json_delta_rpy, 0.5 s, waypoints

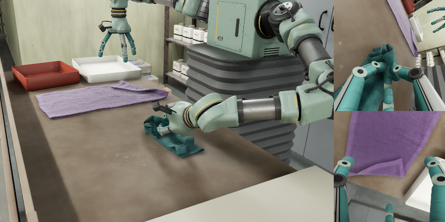R 412 -296 158, 0 0 -100, -9 -100 0, 142, tips 0 -83 146, 71 41 147, -71 41 146. L 439 176 52, 3 -89 -45, 1 -45 89, 7, tips 0 8 147, 12 -7 146, -9 -9 146. Base. Camera 848 959 440, -43 -82 -37, -89 46 2

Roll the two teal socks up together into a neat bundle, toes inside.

{"right": {"rotation": {"roll": 0.1, "pitch": 0.0, "yaw": 0.0}, "thumb": {"thumb_x": 0.0, "thumb_y": -0.1, "thumb_z": 0.8}, "index": {"index_x": 0.1, "index_y": 0.0, "index_z": 0.1}, "middle": {"middle_x": 0.3, "middle_y": 0.0, "middle_z": 0.9}}, "left": {"position": {"x": 0.8, "y": 1.9, "z": -7.9}, "rotation": {"roll": -5.0, "pitch": 0.1, "yaw": 2.5}, "grip": 0.00, "thumb": {"thumb_x": 0.0, "thumb_y": -11.1, "thumb_z": -5.8}, "index": {"index_x": -13.5, "index_y": 8.3, "index_z": -7.9}, "middle": {"middle_x": 12.1, "middle_y": 10.6, "middle_z": -7.3}}, "base": {"forward": -0.2, "left": 0.1, "turn_left": 0.0}}
